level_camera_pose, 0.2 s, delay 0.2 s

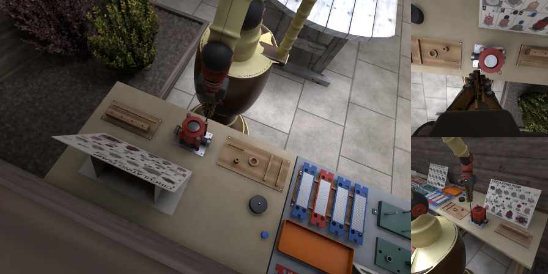R 72 731 444, 1 100 1, -97 1 25, 4. Base. Camera 1756, 8 91 42, 100 -8 0
R518683361501600501403501525004 B500500500

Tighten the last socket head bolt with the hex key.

R517684362501600500467500594000
